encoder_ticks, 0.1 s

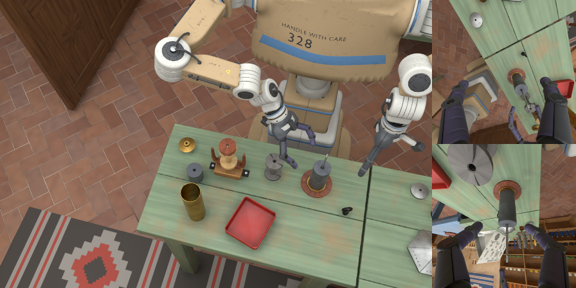R joints 91 22 -105 122 -39 -26 21, 346 14 157, 26 60 -76, -92 40 1, 76, tips 0 -47 146, 0 45 146. L joints 129 25 -115 116 -68 28 -25, 345 199 251, 0 0 -100, 92 -40 0, 126, tips 0 75 146, 0 -74 147. Torso joints 528. Base. Camera 936 -16 1292, -43 -18 -88, -27 96 -6
3088,2299,858,3437,1600,1747,2291,76,0,-47,146,0,45,146,3520,2335,740,3373,1275,2361,1769,126,0,75,146,0,-74,147,528,0,0,2048

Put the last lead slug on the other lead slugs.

3145,2422,877,3511,1569,1835,2270,76,0,-47,146,0,46,146,3520,2334,740,3373,1275,2361,1769,126,0,75,146,0,-74,147,528,0,0,2048
